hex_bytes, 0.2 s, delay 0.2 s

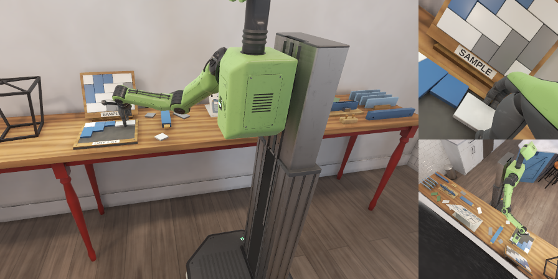R -439 601 1192, 0 100 2, -23 -2 97, 45, tips 15 17 124, 24 77 125, 6 77 125, -10 43 55. Base. Camera 628, 1 51 86, 100 -2 0

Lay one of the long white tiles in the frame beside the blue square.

8027F980D7FE8177FF86F7ED771814802847803809858812800800800800800800
